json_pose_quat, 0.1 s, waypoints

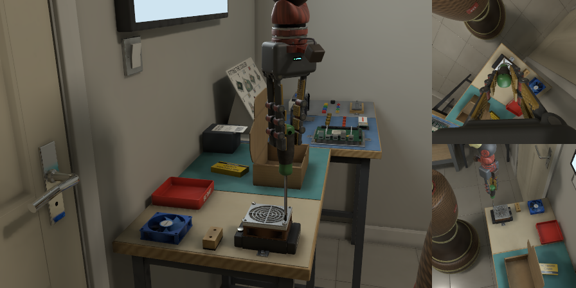R 457 1 256, 0 -1 -100, 51 86 0, 31. Camera 104 754 506, 54 -78 -30, -83 -56 -3
{"arm": {"position": [0.457, 0.001, 0.256], "rotation": [0.003, 0.266, 0.964, -0.002], "gripper": 0.031}}

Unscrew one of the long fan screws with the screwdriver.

{"arm": {"rotation": [0.004, 0.663, 0.749, 0.003], "gripper": 0.019}}
